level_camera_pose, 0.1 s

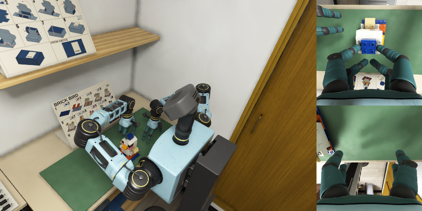R 91 937 952, 0 100 0, 61 0 79, 112, tips 19 -66 131, 19 66 131, -19 66 131, -19 -66 131. L -61 867 867, 7 100 -1, -60 3 -80, 34, tips 19 23 130, 19 -27 131, -19 -10 128, -19 9 128. Base. Camera 1027, 8 59 80, 99 -14 0
R523734488500600500561500579112t500500500i500500500m500500500r500500500 L485717467507600499440503420034t500500500i500500500m500500500r500500500 B500500500

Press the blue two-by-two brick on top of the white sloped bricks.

L485713467507600499440503420043t500505501i500497500m500484503r500516503
